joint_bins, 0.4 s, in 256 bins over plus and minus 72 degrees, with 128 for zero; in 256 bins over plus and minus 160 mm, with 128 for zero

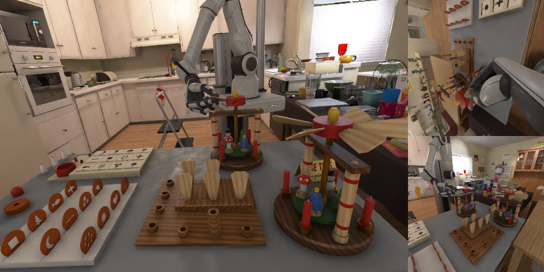R joints 77 10 140 58 71 -24, 401 -280 223, 87 50 -1, 26 -47 -85, 0, tips 21 52 177, 34 73 178, 9 75 178, -15 61 80, -31 60 72. Torso joints 540. Base. Camera 1154 -481 371, -92 19 -35, 23 97 -8

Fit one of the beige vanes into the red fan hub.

131 129 127 125 130 127 22 128 122 128 128 134 128 128 134 128 128 127 130 127 127 130 128 128 128 128
